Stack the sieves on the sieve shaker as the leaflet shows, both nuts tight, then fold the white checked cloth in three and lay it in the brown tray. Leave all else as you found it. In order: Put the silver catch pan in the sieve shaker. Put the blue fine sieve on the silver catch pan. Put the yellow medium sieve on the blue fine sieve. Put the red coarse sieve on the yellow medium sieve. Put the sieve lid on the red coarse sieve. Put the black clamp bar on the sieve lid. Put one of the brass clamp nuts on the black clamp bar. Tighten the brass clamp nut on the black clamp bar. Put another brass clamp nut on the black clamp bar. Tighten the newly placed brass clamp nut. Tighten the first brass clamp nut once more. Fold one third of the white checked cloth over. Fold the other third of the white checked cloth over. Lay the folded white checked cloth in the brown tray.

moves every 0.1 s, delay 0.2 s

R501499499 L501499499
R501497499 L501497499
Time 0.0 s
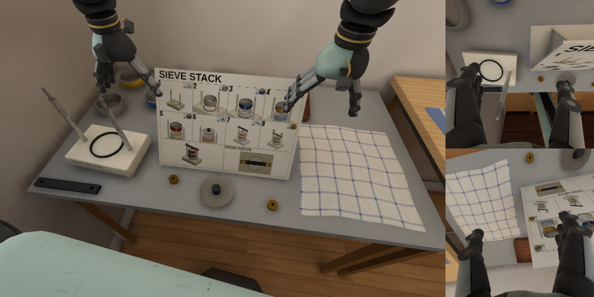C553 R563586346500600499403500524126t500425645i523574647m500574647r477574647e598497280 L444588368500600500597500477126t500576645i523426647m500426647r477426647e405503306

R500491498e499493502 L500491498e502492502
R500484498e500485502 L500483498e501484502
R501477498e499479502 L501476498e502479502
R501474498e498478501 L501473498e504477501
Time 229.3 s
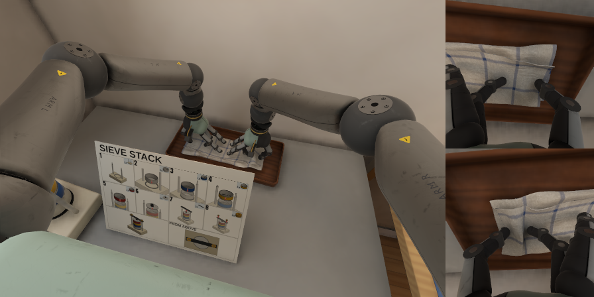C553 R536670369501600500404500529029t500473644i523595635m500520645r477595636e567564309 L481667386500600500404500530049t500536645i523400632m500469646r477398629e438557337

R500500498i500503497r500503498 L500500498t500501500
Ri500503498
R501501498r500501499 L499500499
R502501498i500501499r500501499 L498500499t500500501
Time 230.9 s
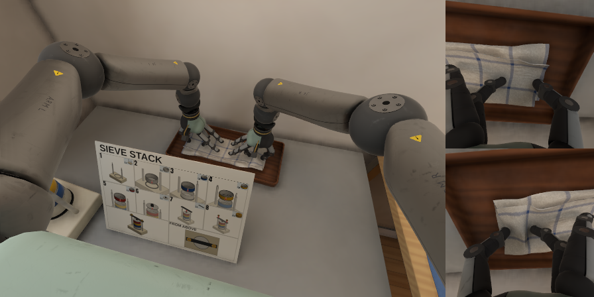C553 R538669368500600500404500528035t500474645i523597634m500526647r477600632e571564309 L478667386500600500405500530046t500532644i523400632m500468646r477398629e436557337

hold
hold
R503485497 L499484498
R503468495 L499467496501500500500m500501500
R499452488t500498500i500506495m500502500r500503497 L500451489t500500501
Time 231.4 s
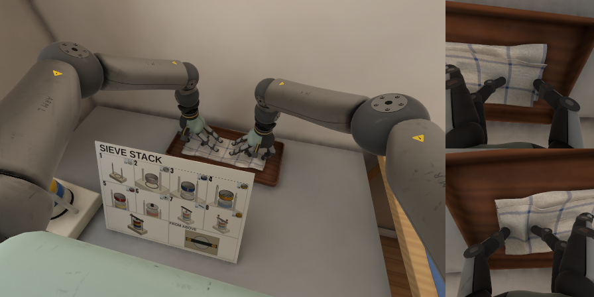C553 R539669368500600500404500528036t500474645i523597634m500528647r477600632e571564309 L477667387500600500404500530048t500533645i523400632m500468647r477398629e436557337

R496444479499500500500t500495500m500507500e520465498 L497443479t500498500
R493443471t500493500i500506494m500509500e518456495 L494443471
R492448465i500503498e515451492 L492448466
R494461469i500502498e511463492 L494460470
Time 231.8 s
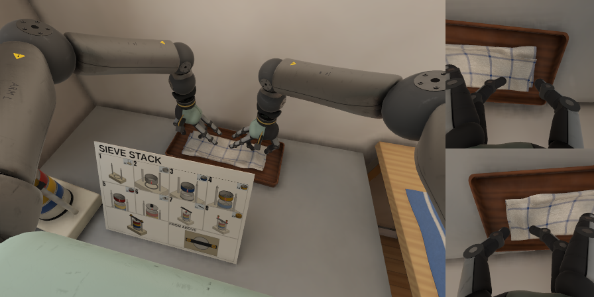C553 R538651363500600500404500528036t500472645i523600632m500526647r477601630e580551308 L476649382500600501404500530049t500535646i523400632m500468647r477398629e427546334

R496472477i500501498e506476494 L496472477
R498486488i500501499e500486497 L499486488
Re499495499
hold
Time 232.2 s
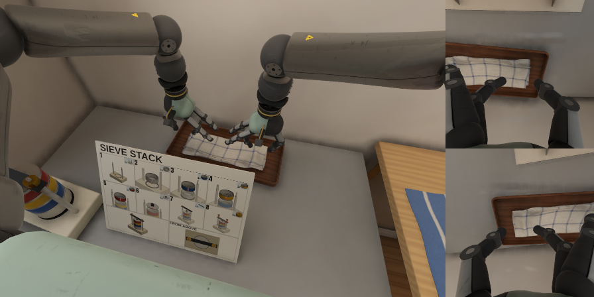C553 R535633352500600500404500528047t500467645i523602629m500532647r477602629e587534305 L473631370500600501404500530048t500534645i523400632m500469647r477398629e416536329

hold
L500499498
hold
R501499498 L501498498
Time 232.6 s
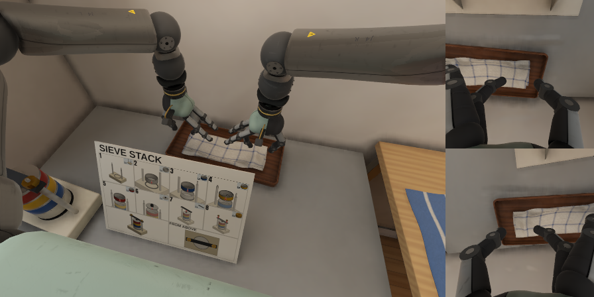C553 R535632351500600499404500529048t500467645i523603629m500532647r477602629e586533304 L473630369500600501404500530048t500534645i523400632m500469647r477398629e415536328

R501499497 L502498498
L502499498
hold
hold
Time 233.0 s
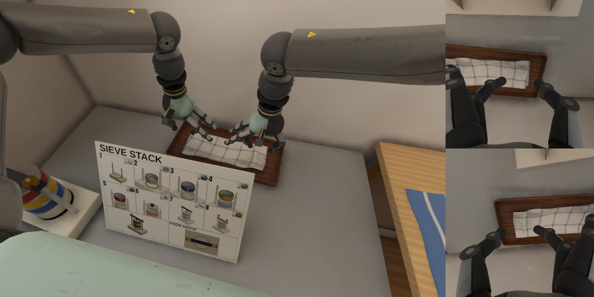C553 R535632350500600499404500529048t500467645i523603629m500532647r477602629e587533304 L473630369500600501404500530048t500534645i523400632m500469647r477398629e415536329

hold
hold
hold
hold
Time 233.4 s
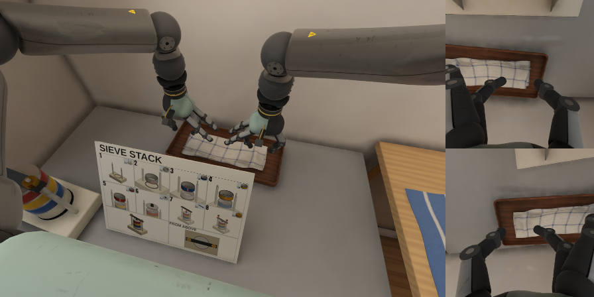C553 R535632350500600499404500529048t500467645i523603629m500532647r477602629e587533304 L473630369500600501404500530048t500534645i523400632m500469647r477398629e415536329

hold
hold
hold
hold
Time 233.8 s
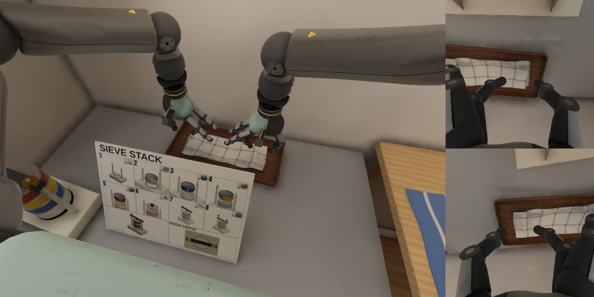C553 R535632350500600499404500529048t500467645i523603629m500532647r477602629e587533304 L473630369500600501404500530048t500534645i523400632m500469647r477398629e415536329

done
